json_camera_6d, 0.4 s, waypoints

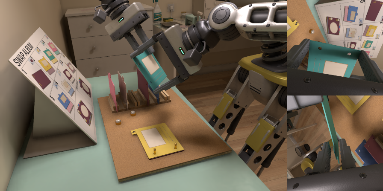R 7 -120 636, 55 83 12, -77 43 47, 19. L 9 -58 563, -76 44 47, -55 -83 -12, 94. Base. Camera 404, -5 -89 -45
{"right": {"position": [0.007, -0.120, 0.636], "rotation": [-0.340, 0.354, -0.871, -0.765, 0.435, 0.475], "gripper": 0.019}, "left": {"position": [0.009, -0.058, 0.563], "rotation": [-0.340, 0.352, -0.872, -0.547, -0.828, -0.121], "gripper": 0.094}, "base": [0.000, 0.000, 0.000]}

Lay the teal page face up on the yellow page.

{"right": {"position": [-0.023, -0.137, 0.650], "rotation": [-0.248, 0.335, -0.909, -0.842, 0.389, 0.373], "gripper": 0.019}, "left": {"position": [0.015, -0.034, 0.570], "rotation": [-0.268, 0.446, -0.854, -0.703, -0.696, -0.143], "gripper": 0.089}, "base": [0.000, 0.000, 0.000]}
